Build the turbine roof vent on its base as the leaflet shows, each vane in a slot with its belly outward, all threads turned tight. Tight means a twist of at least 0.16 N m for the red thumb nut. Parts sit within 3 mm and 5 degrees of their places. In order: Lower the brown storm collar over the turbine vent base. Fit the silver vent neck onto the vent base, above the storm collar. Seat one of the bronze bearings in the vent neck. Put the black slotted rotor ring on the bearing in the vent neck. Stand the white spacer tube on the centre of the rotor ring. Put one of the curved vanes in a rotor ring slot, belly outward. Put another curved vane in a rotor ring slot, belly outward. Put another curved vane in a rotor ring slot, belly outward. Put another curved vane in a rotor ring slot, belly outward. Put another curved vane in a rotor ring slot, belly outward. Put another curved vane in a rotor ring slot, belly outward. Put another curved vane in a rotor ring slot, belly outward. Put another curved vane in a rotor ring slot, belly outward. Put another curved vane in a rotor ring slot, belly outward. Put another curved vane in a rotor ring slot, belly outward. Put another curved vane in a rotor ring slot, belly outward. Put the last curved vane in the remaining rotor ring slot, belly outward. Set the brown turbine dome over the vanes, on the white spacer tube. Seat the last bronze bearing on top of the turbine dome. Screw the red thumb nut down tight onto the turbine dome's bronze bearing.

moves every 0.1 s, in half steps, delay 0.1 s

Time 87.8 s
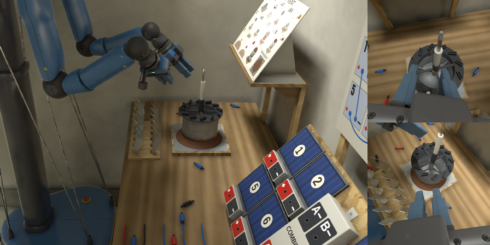C530 R487645567540572556588486455015e392639542 L510649616571569486462520410037e397637645

R453558500522558553500 L489450546529562489500
R452558499521560552500 L488450544529562486500
R453560500520560550500 L488452541530560483500
R453560500520562550500 L490454540530558480500
R453558500519564549500 L490456540531558477500
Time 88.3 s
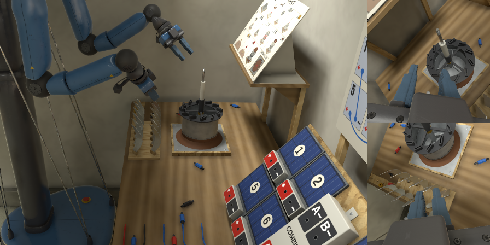C530 R474662567534580550543534417015e378639543 L506636627566566465426549453037e399637650

R451558501517564547500 L490458540531556475500
R450560500516566545500 L490458537529556471500
R450562500515568546500 L489458536527556470500
R450562500513568545500 L489460536527554470500
R453558500512566543500 L491462534527550470500
